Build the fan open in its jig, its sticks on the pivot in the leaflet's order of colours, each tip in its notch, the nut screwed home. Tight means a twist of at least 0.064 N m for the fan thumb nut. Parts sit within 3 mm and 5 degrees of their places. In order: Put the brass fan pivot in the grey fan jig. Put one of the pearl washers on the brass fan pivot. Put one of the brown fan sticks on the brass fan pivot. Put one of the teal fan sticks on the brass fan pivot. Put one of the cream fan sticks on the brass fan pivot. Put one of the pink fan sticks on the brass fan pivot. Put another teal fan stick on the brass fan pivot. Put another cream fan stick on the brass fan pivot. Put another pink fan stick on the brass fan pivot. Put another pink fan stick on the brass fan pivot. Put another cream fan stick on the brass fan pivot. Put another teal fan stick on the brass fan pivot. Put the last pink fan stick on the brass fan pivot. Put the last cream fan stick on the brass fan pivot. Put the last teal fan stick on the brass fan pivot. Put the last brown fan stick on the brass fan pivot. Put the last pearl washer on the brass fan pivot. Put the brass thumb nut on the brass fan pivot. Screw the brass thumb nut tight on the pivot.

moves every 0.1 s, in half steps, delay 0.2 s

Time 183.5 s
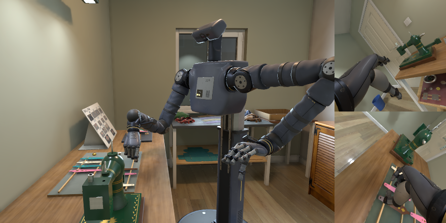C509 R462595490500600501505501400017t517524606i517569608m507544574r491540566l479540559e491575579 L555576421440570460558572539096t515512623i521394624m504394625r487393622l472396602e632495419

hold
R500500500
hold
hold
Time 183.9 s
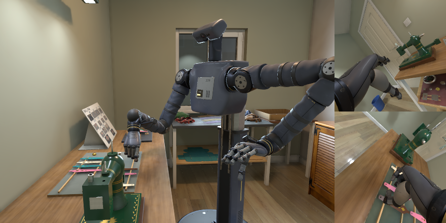C509 R463595490500600502505502400017t517524606i517569608m507544574r491540566l479540559e491575579 L555576421440570461558572538096t515512623i521394624m504394625r487393622l472396602e632495419

R491500495
R478500490
R458502481
R443506472e459474477
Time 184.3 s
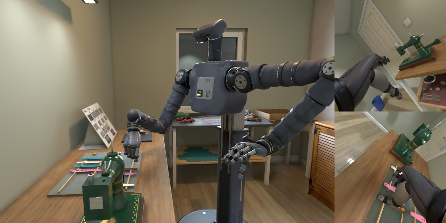C509 R462595490500600502505502400017t517524606i517569608m507544574r491540566l479540559e491575578 L556576421440570460558572538096t515512623i521394624m504394625r487393622l472396602e632495419

R442522471e456472482
R449536477e472480485
R471536488
R491528495
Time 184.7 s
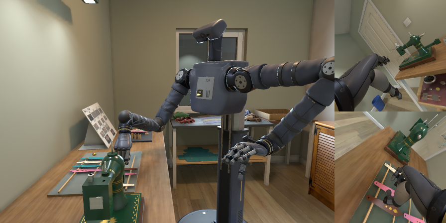C509 R453596485500600502505502400017t517524606i517569608m507544574r491540566l479540559e484570574 L556576421440570460558572539096t515512623i521394624m504394625r487393622l472396602e632495419

R500514500
R501504502
hold
hold
